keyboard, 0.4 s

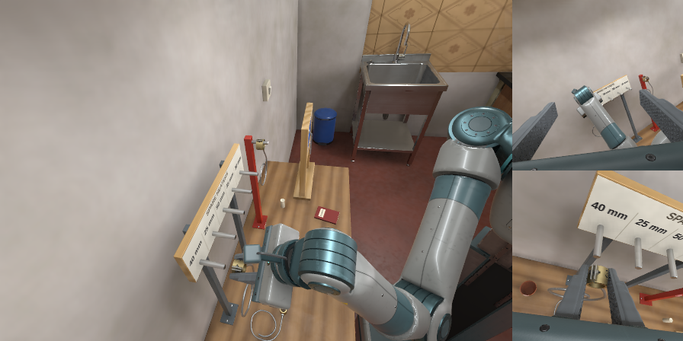R -87 504 254, -60 72 35, 24 -25 94, 29. L 400 218 29, -80 7 60, 60 22 77, 128. Camera 973, -6 66 75, 100 10 0

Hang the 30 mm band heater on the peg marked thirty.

R> d33 r1 w78 x29
